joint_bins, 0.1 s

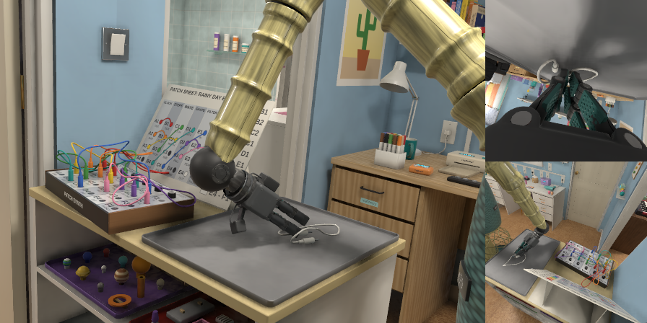R joints 137 20 8 122 -51 -82 2, 462 -387 862, -65 -54 -54, 64 -77 0, 5. Torso joints 534. Base. Camera 329 594 1217, 25 -94 -23, -96 -27 8

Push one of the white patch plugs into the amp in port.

138 136 126 124 137 127 129 0 129 128 128 128
